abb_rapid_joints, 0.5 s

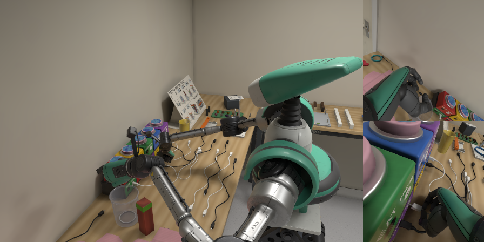R joints 61 24 -65 54 33 -81 132, 641 -257 16, 34 22 -92, -5 -97 -25, 0, tips 17 38 106, 20 54 107, 6 45 63, -10 42 56, -22 42 51. L joints 54 78 -41 121 58 -49 116, 546 241 358, 50 -73 -46, -76 -63 17, 15, tips 18 -26 107, 17 -68 107, 6 -43 74, -10 -40 67, -21 -39 60. Torso joints 345. Base. Camera 30 893 895, 34 -84 -43, -93 -36 -4
T_ROB_R: MoveAbsJ [61.3,24.1,-65.4,54.0,33.0,-80.8,131.6], vmax, fine, tool0;
T_ROB_R: g_MoveTo 0.0;
T_ROB_R: Set_thumb [16.7,38.3,105.8];
T_ROB_R: Set_index [19.7,53.6,107.1];
T_ROB_R: Set_middle [6.2,45.1,62.5];
T_ROB_R: Set_ring [-10.3,42.0,56.0];
T_ROB_R: Set_little [-21.9,41.5,51.1];
T_ROB_L: MoveAbsJ [54.4,77.5,-41.3,120.7,58.3,-49.2,115.5], vmax, fine, tool0;
T_ROB_L: g_MoveTo 14.9;
T_ROB_L: Set_thumb [17.6,-25.8,106.7];
T_ROB_L: Set_index [17.3,-68.0,107.4];
T_ROB_L: Set_middle [6.1,-43.4,74.5];
T_ROB_L: Set_ring [-9.8,-40.0,66.5];
T_ROB_L: Set_little [-21.3,-39.0,59.8];
Set_torso [344.7];
Set_base [0.0,0.0,0.0];

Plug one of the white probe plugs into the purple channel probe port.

T_ROB_R: MoveAbsJ [63.2,23.5,-66.9,52.6,34.5,-80.6,131.3], vmax, fine, tool0;
T_ROB_R: Set_thumb [19.3,50.7,98.6];
T_ROB_R: Set_index [21.2,42.3,99.8];
T_ROB_R: Set_middle [6.2,45.2,62.5];
T_ROB_R: Set_ring [-10.6,41.9,56.0];
T_ROB_R: Set_little [-21.4,41.3,51.5];
T_ROB_L: MoveAbsJ [54.2,77.5,-41.4,120.6,58.2,-49.1,115.5], vmax, fine, tool0;
T_ROB_L: g_MoveTo 15.0;
T_ROB_L: Set_thumb [17.6,-25.7,106.7];
T_ROB_L: Set_index [17.2,-68.2,107.2];
T_ROB_L: Set_middle [6.1,-42.8,74.1];
T_ROB_L: Set_ring [-9.8,-40.0,66.8];
T_ROB_L: Set_little [-21.2,-39.7,59.4];
Set_torso [345.8];
Set_base [0.2,0.0,0.0];
